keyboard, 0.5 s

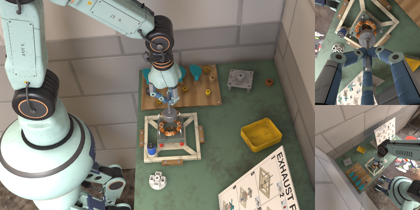R -55 836 720, 1 100 0, 99 -1 11, 3, tips 0 -9 146, 8 4 146, -9 5 146. Base. Camera 1035, -8 77 64, 99 10 0

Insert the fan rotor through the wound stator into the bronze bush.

> a2 f24 s5 x3
